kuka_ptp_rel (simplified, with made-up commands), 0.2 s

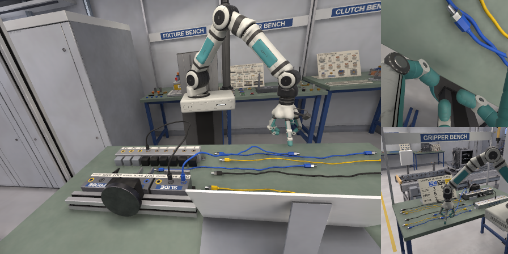R joints -51 31 106 0 43 165, 390 401 66, 0 -1 -100, -41 -91 1, 33, tips 0 -24 132, 113 -37 129, 14 20 133, -14 20 133, -113 -37 129. Torso joints 659. Base. Camera 1152 87 473, -90 -14 -41, -10 99 -11

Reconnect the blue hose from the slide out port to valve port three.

PTP_REL {A1 0.34, A2 0.40, A3 -0.67, A4 -0.04, A5 0.30, A6 -5.81}
GRIP(32.8)
